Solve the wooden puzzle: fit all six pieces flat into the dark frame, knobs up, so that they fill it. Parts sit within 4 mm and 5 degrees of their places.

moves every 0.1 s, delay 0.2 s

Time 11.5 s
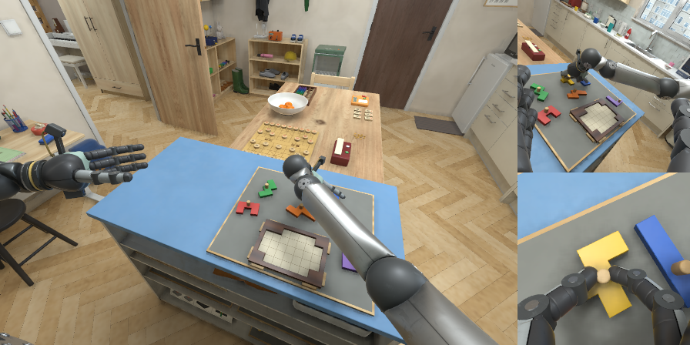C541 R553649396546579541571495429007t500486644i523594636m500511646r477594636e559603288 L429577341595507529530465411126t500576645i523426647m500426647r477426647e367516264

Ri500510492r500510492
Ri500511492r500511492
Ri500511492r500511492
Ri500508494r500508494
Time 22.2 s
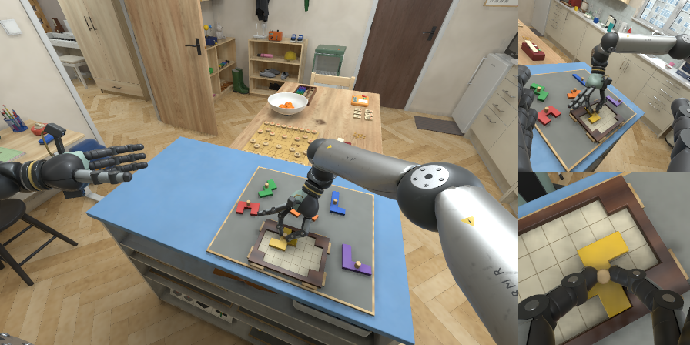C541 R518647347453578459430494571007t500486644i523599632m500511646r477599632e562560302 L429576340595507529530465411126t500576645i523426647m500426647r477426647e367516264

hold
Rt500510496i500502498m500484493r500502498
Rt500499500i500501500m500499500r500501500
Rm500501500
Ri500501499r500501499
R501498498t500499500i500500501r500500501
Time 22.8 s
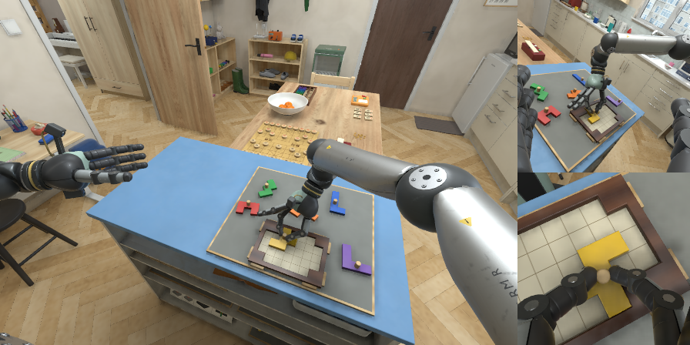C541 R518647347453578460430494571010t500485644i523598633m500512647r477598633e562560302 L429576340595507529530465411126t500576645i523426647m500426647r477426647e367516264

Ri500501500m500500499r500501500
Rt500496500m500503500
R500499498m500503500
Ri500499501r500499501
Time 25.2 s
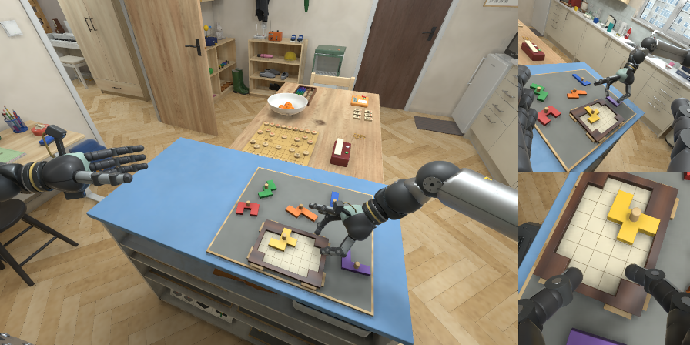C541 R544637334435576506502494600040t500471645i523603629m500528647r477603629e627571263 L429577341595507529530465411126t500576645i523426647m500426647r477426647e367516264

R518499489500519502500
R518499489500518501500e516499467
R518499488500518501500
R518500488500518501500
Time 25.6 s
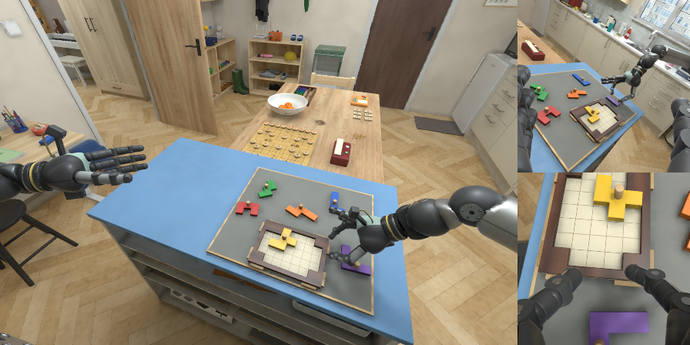C541 R551636331438574524530495595040t500471645i523603629m500528647r477603629e635572248 L429577341595507529530465411126t500576645i523426647m500426647r477426647e367517264

R519501488501518501500
R521502488501518501500
R522505487501518501500
R522506487501516501500
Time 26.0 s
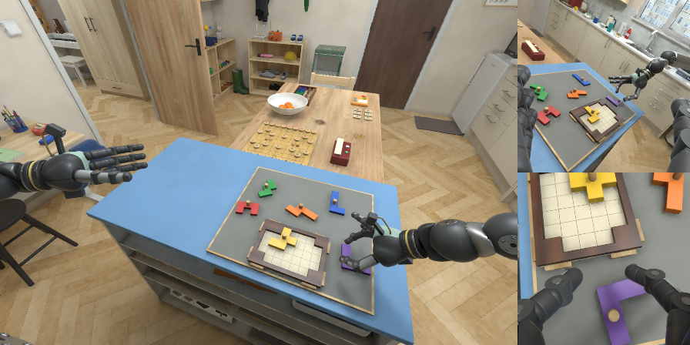C541 R560636326445574540555495584040t500471645i523603629m500528647r477603629e640571234 L429576341595507529530466411126t500576645i523426647m500426647r477426647e367516264

R520507488500512501500
R516507491500508501500
R508505495
R502503498
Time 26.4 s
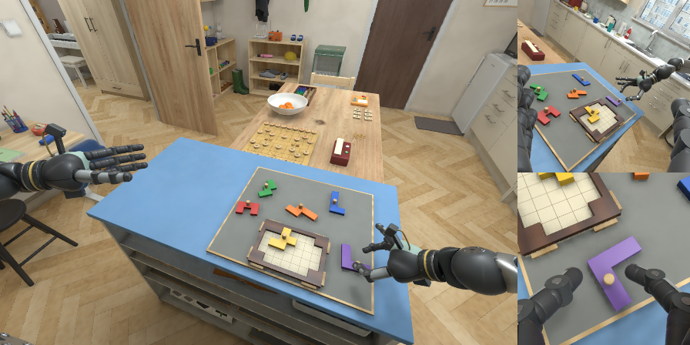C541 R569639322454573551571496570040t500471645i523603629m500528647r477603629e641570223 L429576341595507529530466411126t500576645i523426647m500426647r477426647e367516265

hold
hold
hold
hold
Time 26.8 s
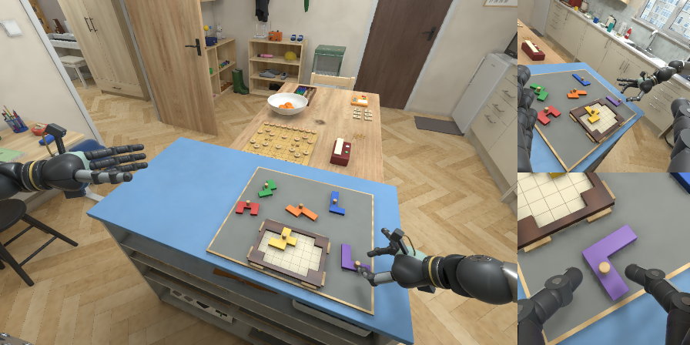C541 R570640321455573552572496569040t500471645i523603629m500528647r477603629e641570222 L429577341595507529530465411126t500576645i523426647m500426647r477426647e367516264

hold
R500499500
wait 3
R499504501t500503500m500497500
R497508503t500505500m500495500
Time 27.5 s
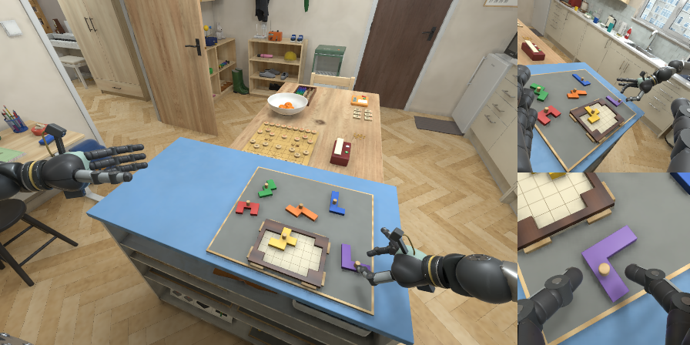C541 R570640322455573552572496569040t500471645i523603629m500528647r477603629e641570222 L429577341595507529530465411126t500576645i523426647m500426647r477426647e367516264

R496512504
R497512504t500504500m500495500
R497512502t500504500m500495500
R499510501t500504500m500495500
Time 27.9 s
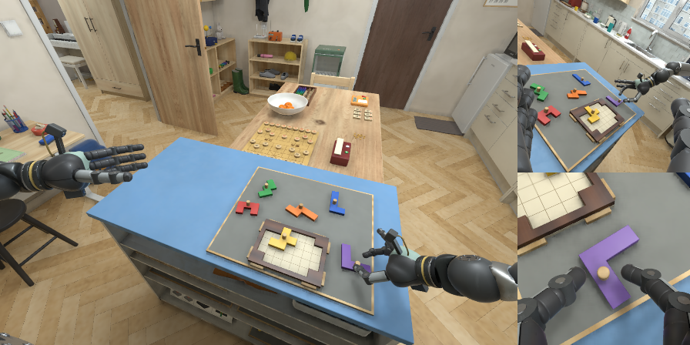C541 R568645324455573552572496569031t500475645i523603629m500523647r477603629e641573225 L429577341595507529530465411126t500576645i523426647m500426647r477426647e367516264

R499506500t500504500m500495500
R500503499t500504500m500495500
Rt500504500m500495500
Rt500504500m500495500
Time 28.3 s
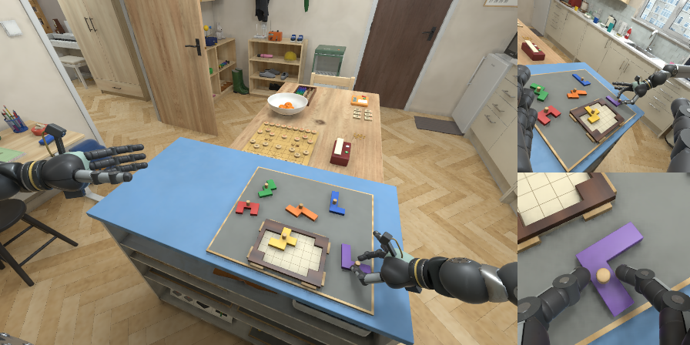C541 R568648324455573552572496569021t500479645i523603629m500517647r477603629e640574226 L429577341595507529530465411126t500576645i523426647m500426647r477426647e367516264

R500500499t500504500m500495500
Rt500504500m500495500
Rt500504500m500495500
Rt500501500m500498499
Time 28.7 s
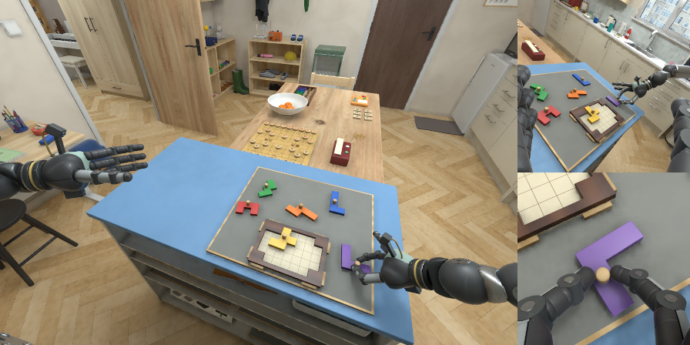C541 R568648324455573552572496569011t500483645i523603629m500512647r477603629e640575226 L429577341595507529530466411126t500576645i523426647m500426647r477426647e367516264

Rt500507497i500497502m500487494r500497502
Rt500515493i500494505m500476487r500494505
Rt500520490i500494505m500470482r500494505
Rt500519491i500494505m500471483r500494505
Rt500519491i500494505r500494505
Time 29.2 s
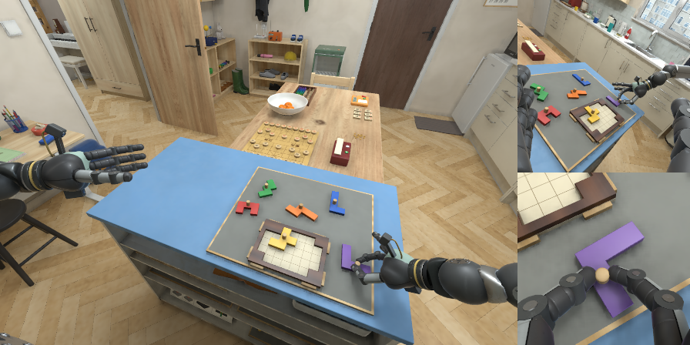C541 R568649324455573552572496569008t500485644i523599632m500511646r477599632e640575226 L429577341595507529530465411126t500576645i523426647m500426647r477426647e367516264

Ri500493505r500493505
Ri500507494r500507494
Ri500508493r500508493
Ri500510492r500510492
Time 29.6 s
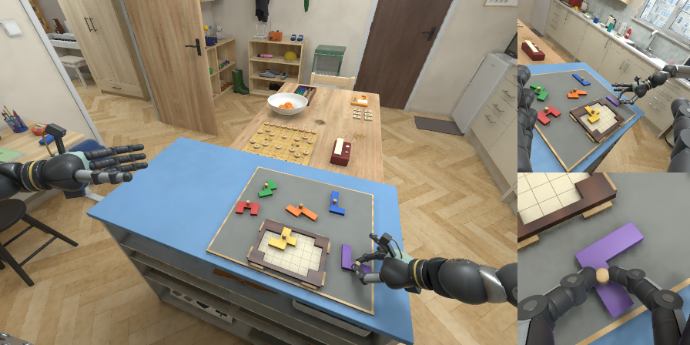C541 R568649324455573552572496569007t500485644i523592638m500510646r477592638e640575226 L429577341595507529530465411126t500576645i523426647m500426647r477426647e367516264

Ri500506495r500506495
hold
hold
hold
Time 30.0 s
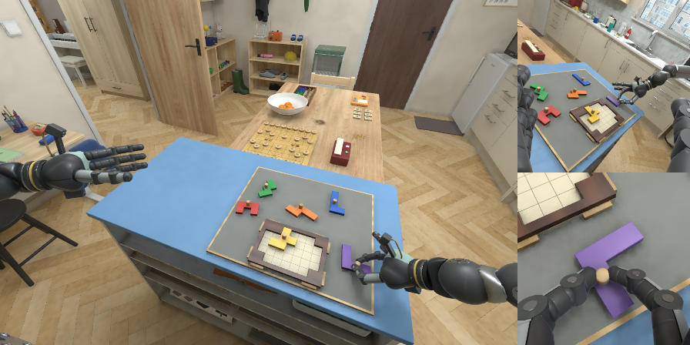C541 R568649324455573552572496569007t500485644i523603628m500510646r477603628e640575226 L429577341595507529530465411126t500576645i523426647m500426647r477426647e367516264

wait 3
R501490499
R500482499
R499479499500497500500
R498480500500493500500e501491505
R494483501500488500500e500493510
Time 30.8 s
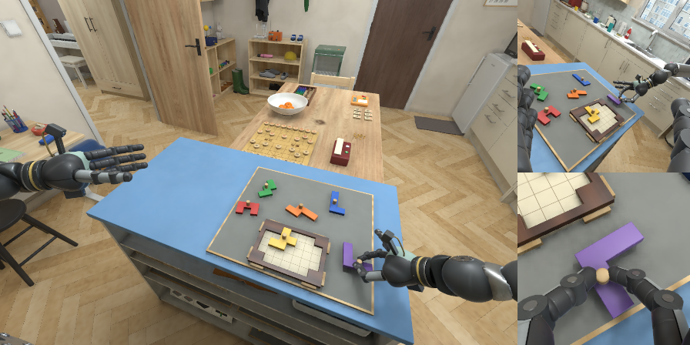C541 R568644324454573552572496569007t500485644i523603628m500510646r477603628e641572226 L429577341595507529530466411126t500576645i523426647m500426647r477426647e367516264

R490485501500485500500e498495516
R487489502500483500500
R486493502500482500500
R486495502500482500500
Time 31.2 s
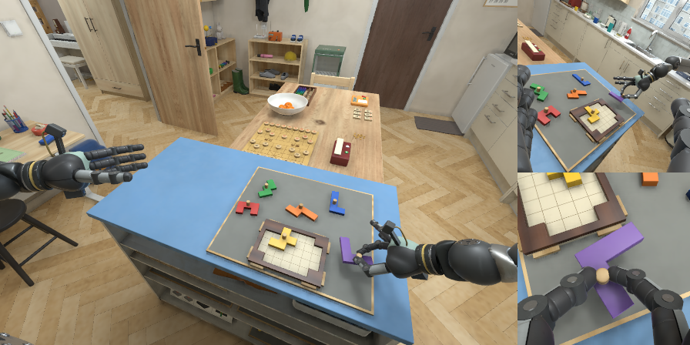C541 R564637325446573542558496581007t500485644i523603628m500510646r477603628e640570232 L429577341595507529530466411126t500576645i523426647m500426647r477426647e367516265

R486497501500482500500
R486498501500482500500
R487499502500482500500
R487498502500482500500
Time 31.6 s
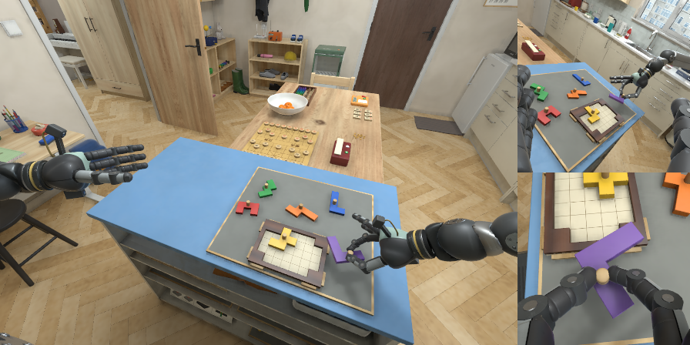C541 R558635325436573526534495594007t500485644i523603628m500510646r477603628e637571242 L429577341595507529530465411126t500576645i523426647m500426647r477426647e367516264

R487499502500482500500
R487499502500482500500
R487499502499483500500
R487499502500483500500e483490533
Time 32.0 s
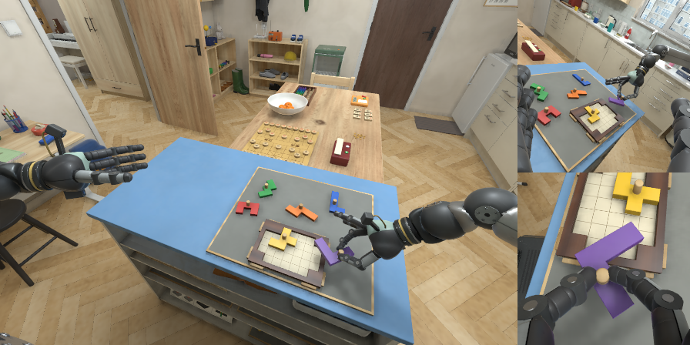C541 R552635326432573508507495600007t500485644i523603628m500510646r477603628e632570255 L429577341595507529530465411126t500576645i523426647m500426647r477426647e367516264

R487500501500482500500e480489533
R487499502500482500500
R485499502500482500500
R485500501500482500500
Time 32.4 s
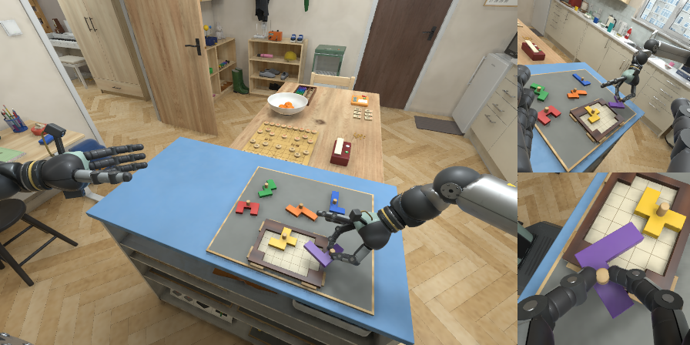C541 R546635327432572489480496598007t500485644i523603628m500510646r477603628e624566269 L429577341595507529530466411126t500576645i523426647m500426647r477426647e367516264

R484499501500482500500
R482501501500482499500e464483535
R482502502500483499500e460480531
R484503502500485500500e462485528
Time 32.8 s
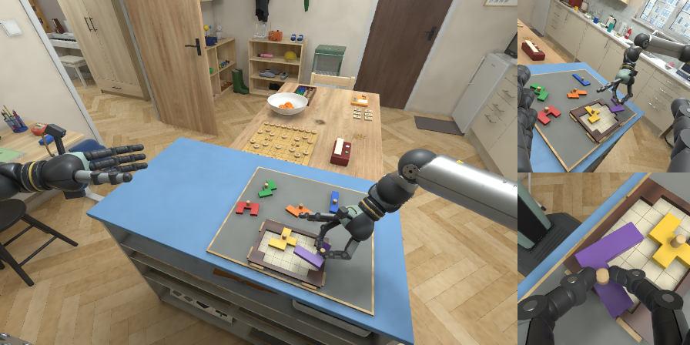C541 R539635328437572472455496589007t500485644i523603628m500510646r477603628e610561283 L429577341595507529530465411126t500576645i523426647m500426647r477426647e367516264

R487506501500489500500
R491512499500493500500
R495514499
R498511498
